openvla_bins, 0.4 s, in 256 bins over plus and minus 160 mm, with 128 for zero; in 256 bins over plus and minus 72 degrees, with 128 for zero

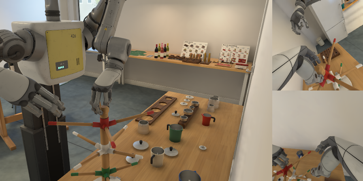R -227 40 561, 33 55 77, 83 22 -52, 58, tips 13 14 134, 26 88 136, 7 88 135, -11 43 71. L -123 64 788, -3 94 34, 39 -31 87, 38, tips 14 -22 134, 25 -76 135, 7 -76 135, -11 -44 71. Base. Camera 727, 2 -94 -34

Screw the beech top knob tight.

128 128 128 128 128 128 144 128 128 128 128 128 128 128 128 128 128 128 128 129 128 128 128 128 128 47 128 123 127 128 130 128 128 130 128 128 128 126 128 128 128
